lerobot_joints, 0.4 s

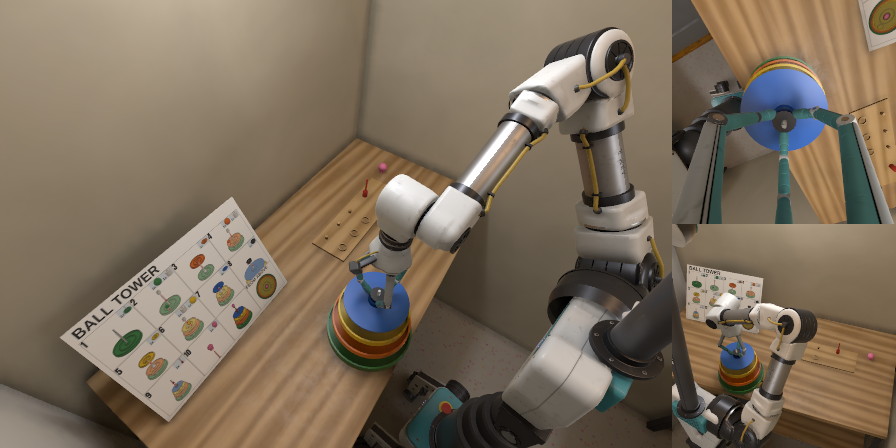R joints 150 8 -107 122 135 -62 136, 376 107 190, 0 0 -100, 75 -66 0, 29, tips 0 -20 199, 17 11 199, -19 11 199. Torso joints 245. Base. Camera 191 452 862, 45 -47 -76, -68 -73 5
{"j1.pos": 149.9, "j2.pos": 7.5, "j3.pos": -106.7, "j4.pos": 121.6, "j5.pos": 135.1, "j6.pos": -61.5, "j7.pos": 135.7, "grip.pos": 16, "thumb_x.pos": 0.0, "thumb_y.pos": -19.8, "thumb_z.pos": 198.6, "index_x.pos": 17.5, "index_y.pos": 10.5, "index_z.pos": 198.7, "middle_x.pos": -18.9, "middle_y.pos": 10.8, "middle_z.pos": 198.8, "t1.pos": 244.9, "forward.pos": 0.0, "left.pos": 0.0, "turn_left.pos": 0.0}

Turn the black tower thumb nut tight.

{"j1.pos": 152.4, "j2.pos": 6.5, "j3.pos": -108.7, "j4.pos": 121.2, "j5.pos": 137.7, "j6.pos": -59.7, "j7.pos": 153.2, "grip.pos": 8, "thumb_x.pos": 0.0, "thumb_y.pos": 7.5, "thumb_z.pos": 188.1, "index_x.pos": -18.3, "index_y.pos": -8.6, "index_z.pos": 181.2, "middle_x.pos": 15.8, "middle_y.pos": -10.9, "middle_z.pos": 182.0, "t1.pos": 245.4, "forward.pos": -0.1, "left.pos": 0.1, "turn_left.pos": 0.0}
